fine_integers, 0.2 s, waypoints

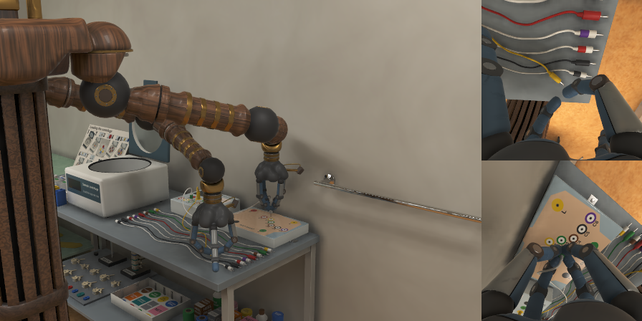R 805 -204 108, -1 0 -100, -98 22 1, 5, tips 0 -11 178, 11 0 178, 0 14 178, -14 0 179. L 431 -271 54, 0 0 -100, 75 -67 0, 11, tips 0 16 163, 145 0 159, 0 -16 163, -146 0 157. Base. Camera -650 -1413 755, 71 66 -24, 68 -73 -1
80470,-20366,10849,19595,-24487,-55,540,0,-1110,17819,1094,-8,17815,22,1390,17831,-1425,12,17885,43150,-27076,5398,-28668,-12826,52,1148,0,1551,16314,14486,3,15867,5,-1557,16298,-14620,-2,15743,0,0,0

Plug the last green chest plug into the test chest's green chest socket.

80469,-20367,10861,19592,-24487,-58,0,0,1532,15988,-2531,5,14897,20,-2316,14920,2493,19,14869,43179,-27062,4508,-28708,-12875,35,1173,0,1484,16316,14659,3,15710,5,-1635,16295,-14612,-2,15752,-10,-6,1
